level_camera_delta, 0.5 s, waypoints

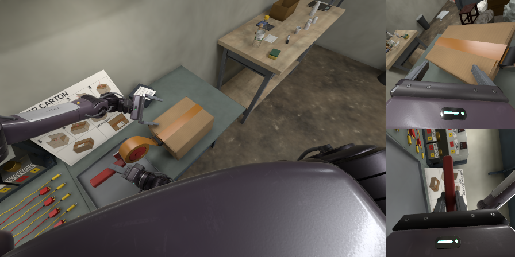R -316 562 141, -94 -3 34, 4 -100 4, 22. L -171 553 412, 86 49 14, -16 52 -84, 108. Base. Head -17 60. Camera 716, 0 87 50, 100 0 0

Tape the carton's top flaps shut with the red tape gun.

R505526507502500497478 L499510500502499502502 B500500500
